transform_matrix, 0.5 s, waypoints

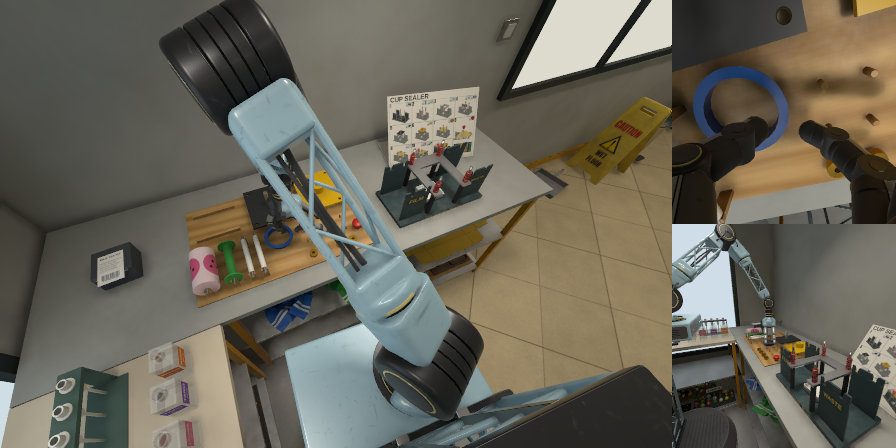R 626 140 70, -1 0 -100, -25 -97 1, 28, tips 0 -27 176, 30 122 159, 0 25 178, -30 125 157. Base. Head -19 53. Camera 10 179 888, 57 -20 -80, -33 -94 0
matrix: 0.968 -0.249 -0.009 0.626 -0.249 -0.968 -0.003 0.140 -0.008 0.005 -1.000 0.070; gripper: 0.028; thumb: 0.000 -0.027 0.176; index: 0.030 0.122 0.159; middle: 0.000 0.025 0.178; ring: -0.030 0.125 0.157
base: 0.000 0.000 0.000
head: -0.335 0.927

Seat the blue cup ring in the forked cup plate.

matrix: 0.969 -0.248 -0.008 0.625 -0.248 -0.969 -0.003 0.142 -0.007 0.005 -1.000 0.034; index: 0.030 0.126 0.155; ring: -0.030 0.124 0.157
